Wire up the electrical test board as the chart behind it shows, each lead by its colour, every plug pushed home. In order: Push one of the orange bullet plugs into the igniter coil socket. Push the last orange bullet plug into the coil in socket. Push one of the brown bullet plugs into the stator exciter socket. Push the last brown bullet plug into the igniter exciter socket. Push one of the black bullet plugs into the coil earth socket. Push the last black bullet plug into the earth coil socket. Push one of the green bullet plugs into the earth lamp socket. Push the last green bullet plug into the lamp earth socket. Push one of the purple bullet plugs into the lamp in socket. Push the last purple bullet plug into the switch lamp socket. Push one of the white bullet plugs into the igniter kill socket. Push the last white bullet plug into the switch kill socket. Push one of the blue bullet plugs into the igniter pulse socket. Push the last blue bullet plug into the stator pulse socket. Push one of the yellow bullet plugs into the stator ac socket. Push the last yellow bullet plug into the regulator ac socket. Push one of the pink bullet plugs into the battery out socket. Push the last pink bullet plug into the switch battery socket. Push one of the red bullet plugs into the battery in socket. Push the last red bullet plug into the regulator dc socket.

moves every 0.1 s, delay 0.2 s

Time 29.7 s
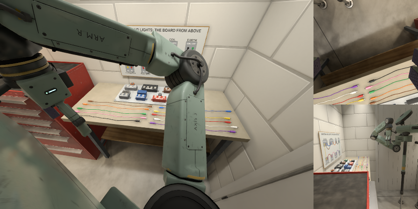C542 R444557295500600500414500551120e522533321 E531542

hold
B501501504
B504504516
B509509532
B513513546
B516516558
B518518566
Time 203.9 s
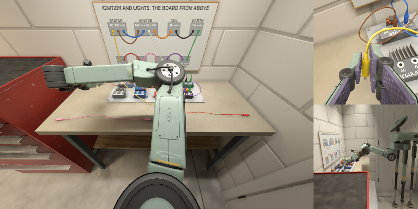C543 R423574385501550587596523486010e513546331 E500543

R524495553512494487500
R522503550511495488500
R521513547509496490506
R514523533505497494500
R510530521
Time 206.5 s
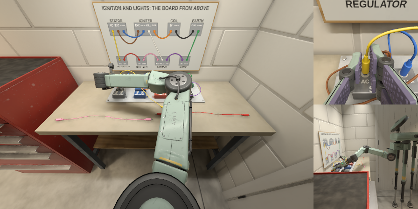C543 R436590417500543590600500500011e521555332 E500543

R500515499
R500516499
hold
hold
R500506500
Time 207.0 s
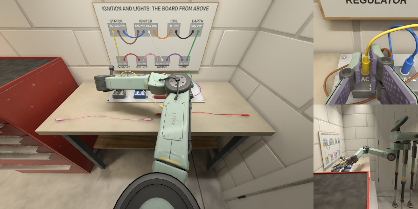C543 R436592417500541591600500500011e521556333 E500543

R500501500497500500510e498494499
R500500500497500500509
hold
hold
R500498498500500500500
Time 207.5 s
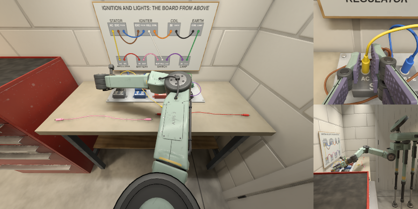C543 R436592416500544590600500500020e521555332 E500543

R501490488
R502481476499500499500
R507475471494498496500e512483491
R511474472489496492540e515489492
R518475476486494491540e519495492
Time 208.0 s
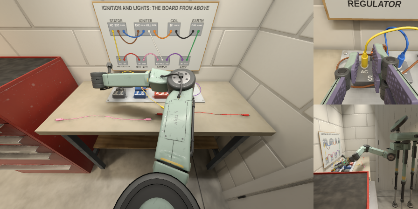C543 R438585408500547588600497501020e525550330 E500543

R523478479485493490540e521500493
R529484481486493490540e522500492
R531489481486493491540
R533494480485492492500
R534496479485491492500
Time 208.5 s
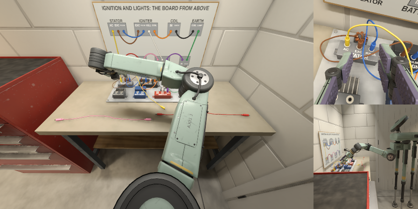C543 R452574395500570572597481518051e536548325 E500543

R533499479485491492500
R534500479485491492500
R534501479485491493500
R533501479485490494500
R533501479485489494500
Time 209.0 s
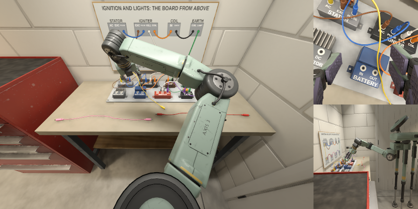C543 R469574384500585553590476538070e549546317 E500543

R534501479485490495500e517499486
R535502479485489495500e517498485
R534502479485489496500e516503488
R534504479485489497500e515507490
R533508480485489497500e515503487
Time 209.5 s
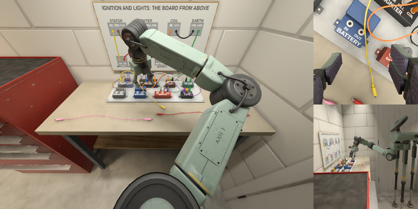C543 R489574372500596526576483563070e559547310 E500543

R532512480485488498500e515499484
R530514481486489498500e514495482
R526516483488491499500e512500486
R521516486491494499500
R512511493496497500500
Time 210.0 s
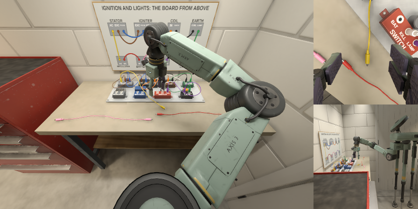C543 R504580362500600504563497578070e567548302 E500543

R504504498
hold
hold
R501513501499502499460e501500499
R502526503499503499460e503496494
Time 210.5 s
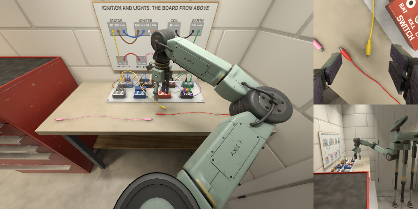C543 R507583361500600500561500579070e569550300 E500543

R502532504500504500460e505500494
R502531503500505500461
R502528502500505500500
R501524501
R501517500501501501500
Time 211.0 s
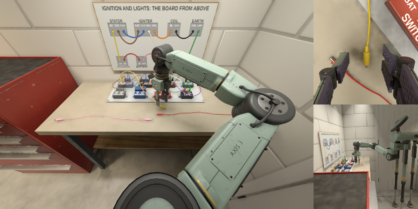C543 R508600362501600499567500574035e570552299 E500543

R501512500
R500506500
hold
hold
R500500500500500500474
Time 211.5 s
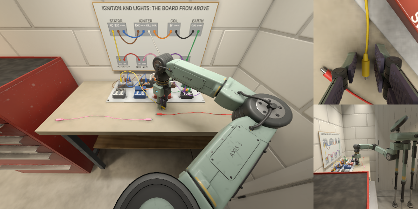C543 R508604362500600500567500574026e572555299 E500543

hold
hold
hold
hold
hold
hold
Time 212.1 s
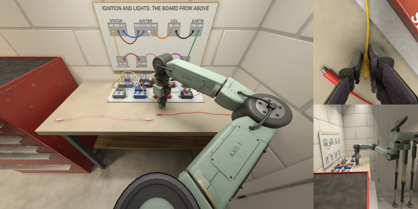C543 R508604362500600500567500574011e572555299 E500543

hold
hold
hold
R499487501
R497473503501501500500
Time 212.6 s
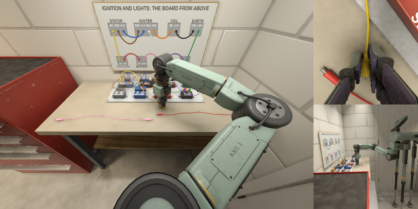C543 R508604362500600500567500574010e572555299 E500543

R493461505506504500500
R489456507511507500500
R482454511514509500500
R475458515515510501500
R468465519516510502500e484491513
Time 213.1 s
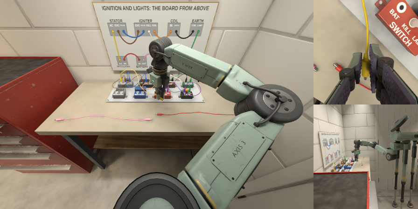C543 R501582366500599517575489565010e568544298 E500543

R463469522516510503500e481499521
R460475523516510504500e479504525
R458475523517510504500e476498523
R459478523516509504500e474498522
R457477523516508505500e471499523
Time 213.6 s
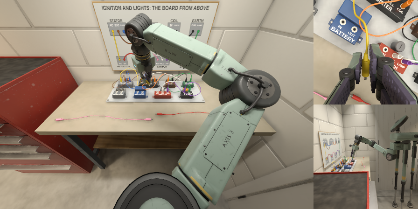C543 R483568377501591542586478546010e557541308 E500543

R457477523516508506500e470504524
R458477523517508506500e469505523
R458478523517508506500e468499518
R457478523517507507500e465500518
R457481522516507507500e465506519
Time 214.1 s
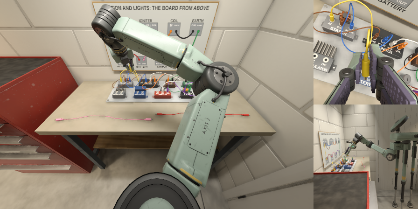C543 R460555389501575566594477525010e539540320 E500543

R456489521516507508500e464506517
R458505514517506508500
R466522505517505508500
R480538496517505509500
R493547489515504509500
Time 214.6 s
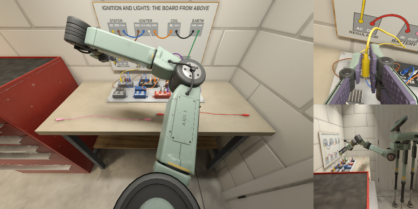C543 R438553398501552586599486507010e523544328 E500543

R500549485514503509500e511520504
R501547485513503508506e506518504
R500540486508502505500
R500535488
R500527491
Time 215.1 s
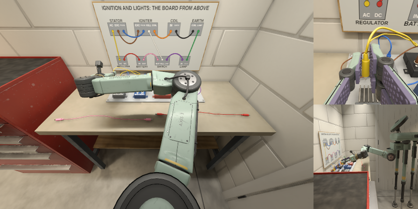C543 R436579390500529596600500500011e527555331 E500543

R500520493
R500511496
hold
hold
hold
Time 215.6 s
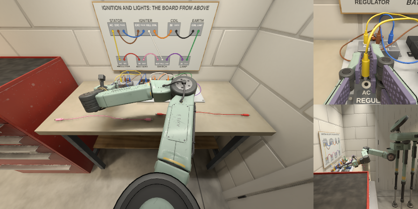C543 R436587387500529596600500500011e526559332 E500543

R500505500e499494499
R501510500e498493499
R500509499e498493499
R500506499499500500500e498493499
R500503499497500500500e499495499
R500501498493500500500e501498499
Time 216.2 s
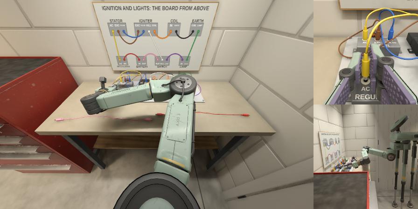C543 R436590387500529596600500500011e525556331 E500543

R500500495489500500500
R499500493488500500490
R499502495492500500500
R499503497
R499507498
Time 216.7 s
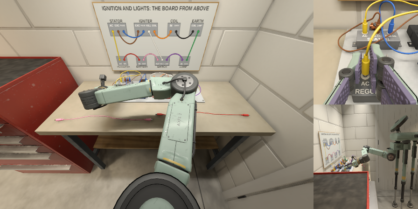C543 R436590386501542591600500499011e526555331 E500543

R499510499
R499513499
R499515499
R499513499
hold
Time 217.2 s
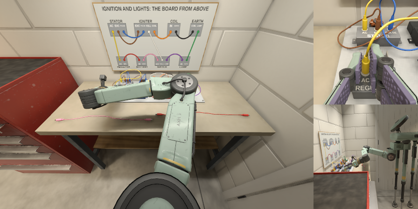C543 R436592386501542591600500499011e526557332 E500543

R500512500496499500500
hold
hold
R499506500
R499501500497500500510
